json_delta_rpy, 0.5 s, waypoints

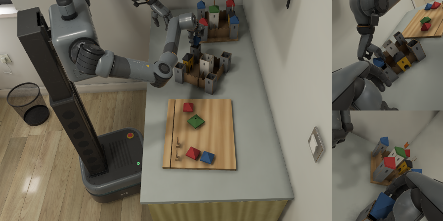R 630 100 148, 0 1 -100, 74 67 1, 45, tips 17 16 124, 26 77 125, 6 77 125, -14 43 57. L 488 231 192, 1 0 -100, -67 74 0, 45, tips 17 -16 123, 26 -78 124, 6 -78 124, -15 -78 121. Base. Camera 155 -1202 1232, 13 63 -77, 95 -29 -8

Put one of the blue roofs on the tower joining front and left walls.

{"right": {"position": {"x": 1.4, "y": -0.7, "z": -10.6}, "rotation": {"roll": 0.1, "pitch": -0.3, "yaw": 0.1}, "grip": 0.31, "thumb": {"thumb_x": 1.1, "thumb_y": 11.2, "thumb_z": -1.2}, "index": {"index_x": 0.1, "index_y": -6.1, "index_z": -0.8}, "middle": {"middle_x": 0.0, "middle_y": -5.2, "middle_z": -1.0}, "ring": {"ring_x": 0.1, "ring_y": 0.1, "ring_z": 0.0}}, "left": {"position": {"x": -0.1, "y": -0.3, "z": 0.1}, "thumb": {"thumb_x": 0.1, "thumb_y": 0.3, "thumb_z": 0.0}, "index": {"index_x": -0.2, "index_y": -0.2, "index_z": 0.0}, "middle": {"middle_x": 0.0, "middle_y": -0.1, "middle_z": 0.0}, "ring": {"ring_x": -0.2, "ring_y": -0.7, "ring_z": 0.0}}}
